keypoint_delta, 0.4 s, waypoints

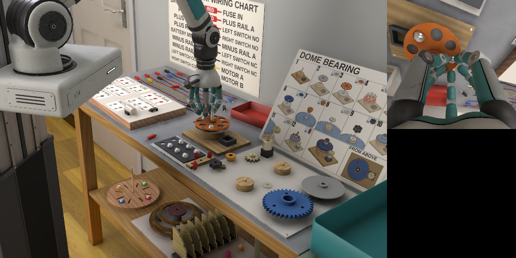R 40 607 1456, 0 100 0, -1 0 100, 25, tips 0 -20 147, 19 -6 147, 12 17 147, -12 16 147, -19 -6 147. Base. Camera 682, 0 42 91, 100 0 0

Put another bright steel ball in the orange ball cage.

R488438485498501495502501504t500500500i500500500m501500499r500500500l500500500
